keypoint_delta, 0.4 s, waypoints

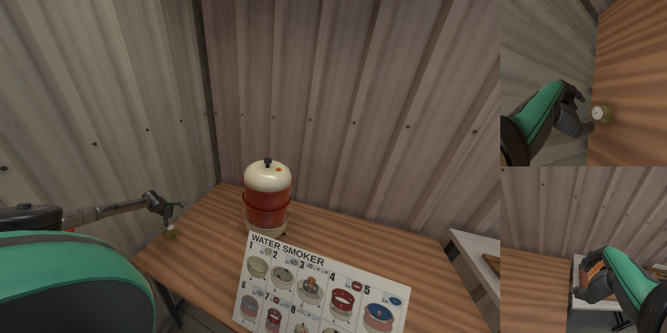R 631 288 126, -9 90 43, 66 -27 70, 40, tips 15 19 124, 23 74 126, 6 74 125, -10 40 66, -21 39 59. L -401 589 590, -17 99 -4, 13 -1 -99, 30, tips 15 -16 124, 15 -78 125, 6 -44 74, -10 -40 66, -22 -39 60. Base. Head 32 26. Camera 692, -1 46 89, 100 2 0

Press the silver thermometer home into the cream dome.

R501500500496502496502499503t501499500m500500500r500500500l500500500 L501513501498500501498499501t500501500i500501500m500500499r500500500l500500500
